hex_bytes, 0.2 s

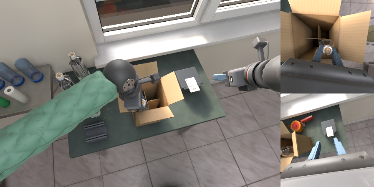R 308 474 282, -13 87 48, 97 0 26, 44. L 20 563 210, 31 95 -1, 2 -2 -100, 29. Base. Camera 805, 3 91 40, 100 -3 0

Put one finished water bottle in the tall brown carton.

8008008008008008009A77CB7F889C800800800D29800800800
